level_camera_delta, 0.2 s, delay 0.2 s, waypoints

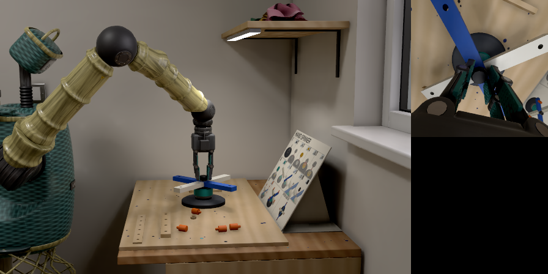R -10 400 1872, 0 100 0, 99 0 13, 29. Camera 519, 0 14 99, 100 1 0

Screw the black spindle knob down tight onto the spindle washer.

R501500500500499499512
